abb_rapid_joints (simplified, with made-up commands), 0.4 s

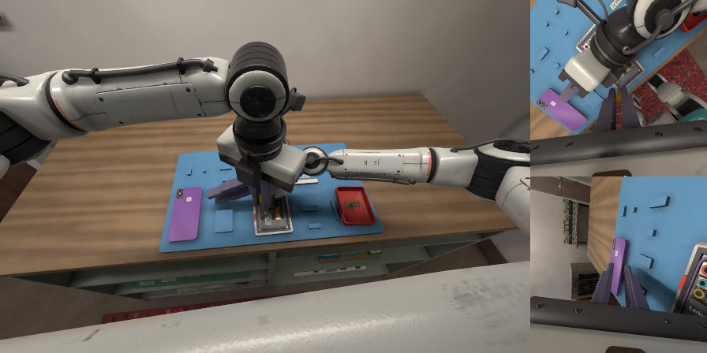R joints 63 37 -93 101 -62 22 -151, 417 81 55, 5 90 -44, -2 -44 -90, 20. L joints 88 9 -84 106 89 -96 60, 344 -30 132, 0 0 -100, -60 -80 0, 10. Torso joints 407. Base. Head -8 54. Camera 142 -10 506, 58 -8 -81, -13 -99 0
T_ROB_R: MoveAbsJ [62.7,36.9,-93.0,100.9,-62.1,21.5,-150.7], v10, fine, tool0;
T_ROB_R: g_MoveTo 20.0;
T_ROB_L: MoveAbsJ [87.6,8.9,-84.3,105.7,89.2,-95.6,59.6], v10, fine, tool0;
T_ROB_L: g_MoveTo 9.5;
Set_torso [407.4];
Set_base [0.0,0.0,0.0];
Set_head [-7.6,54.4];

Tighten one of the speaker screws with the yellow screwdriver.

T_ROB_R: MoveAbsJ [62.5,36.8,-92.9,100.7,-62.1,21.6,-150.9], v10, fine, tool0;
T_ROB_L: MoveAbsJ [87.6,8.5,-84.6,105.1,89.3,-95.4,4.2], v10, fine, tool0;
T_ROB_L: g_MoveTo 0.0;
Set_torso [408.5];
Set_base [0.0,-0.1,0.0];
Set_head [-7.7,54.4];
